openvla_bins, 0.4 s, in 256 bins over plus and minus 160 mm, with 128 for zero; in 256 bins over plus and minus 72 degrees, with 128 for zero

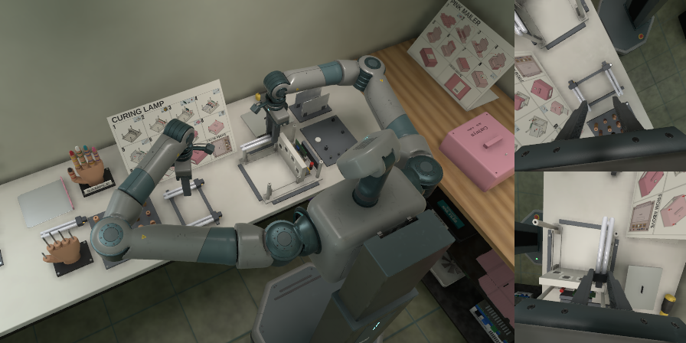R 55 -135 1706, -3 56 83, -46 -74 49, 31. L -231 40 1513, -4 57 82, 13 82 -56, 60. Base. Camera 1464, 4 -57 -82

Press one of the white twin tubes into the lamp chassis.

127 156 160 128 127 128 0 128 128 128 128 128 128 119 128 128 128
